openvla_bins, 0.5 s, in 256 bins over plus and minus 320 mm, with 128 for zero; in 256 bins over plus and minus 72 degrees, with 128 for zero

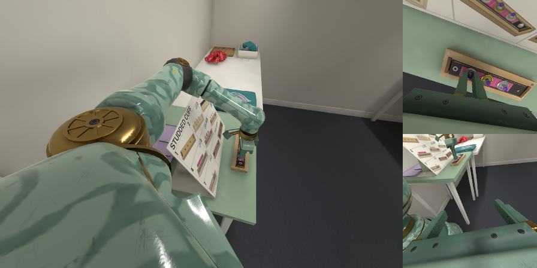R 287 471 234, -4 -34 94, 100 -6 2, 110. L 182 91 657, 1 72 70, 12 -69 71, 12. Base. Head 60 45. Camera 569, 0 -71 -70

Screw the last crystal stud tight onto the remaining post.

128 128 128 128 128 128 255 128 128 128 128 203 202 0 128 128 128 128 128
